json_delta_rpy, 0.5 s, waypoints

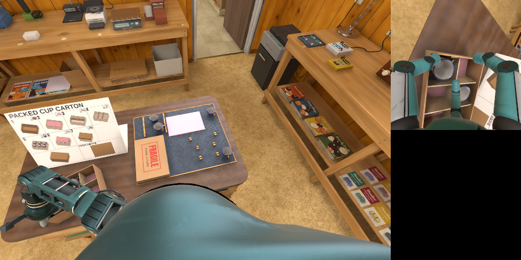R 350 524 98, 24 47 -85, 96 -1 27, 68, tips 0 -41 153, 39 22 152, -36 21 153. Base. Camera 99 -16 824, 54 -12 -83, -23 -97 0

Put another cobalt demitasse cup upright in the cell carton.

{"arm": {"position": {"x": -0.1, "y": 0.1, "z": -0.1}, "grip": 0.44, "thumb": {"thumb_x": 0.0, "thumb_y": 2.7, "thumb_z": 0.0}, "index": {"index_x": 0.2, "index_y": 0.2, "index_z": 0.0}, "middle": {"middle_x": 1.0, "middle_y": 0.0, "middle_z": -1.0}}}
